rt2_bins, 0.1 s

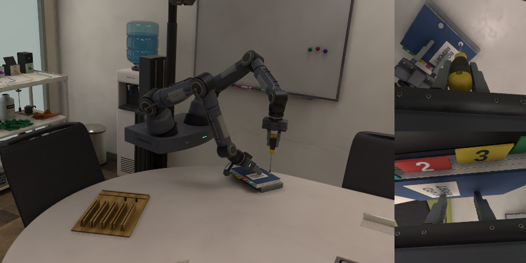R 528 30 63, 25 77 -58, -95 30 0, 46. L 582 72 202, 0 0 -100, 94 35 0, 31. Base. Camera 1500 -1588 836, -61 73 -30, 76 65 5

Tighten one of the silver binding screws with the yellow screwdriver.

0 128 128 128 128 128 128 148 128 128 128 128 128 173 255 128 128 128
